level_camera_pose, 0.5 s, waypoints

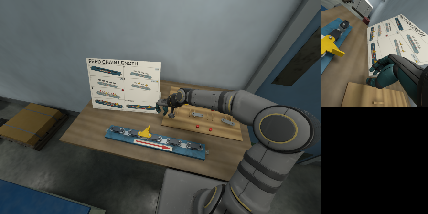R 7 559 427, -3 100 1, -77 -3 64, 18, tips 12 24 104, 20 55 106, 5 55 106. Base. Head 13 50. Camera 1504, 0 77 64, 100 0 0
R502640357497600501423497564018t500500500i500500500m500500500 B500500500 E500500

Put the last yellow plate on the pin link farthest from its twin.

R524642384499600501428499570018 B501501500
